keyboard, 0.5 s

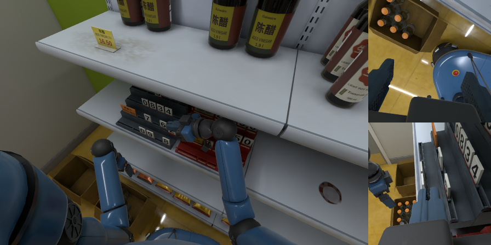R -52 503 393, -77 47 43, 47 -4 88, 4. L -306 771 320, 1 100 0, 99 -1 -15, 94. Base. Head 13 51. Camera 1556, 0 77 63, 100 0 0

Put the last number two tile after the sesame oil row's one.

R> d104 f9 s46 q1 l1 x4
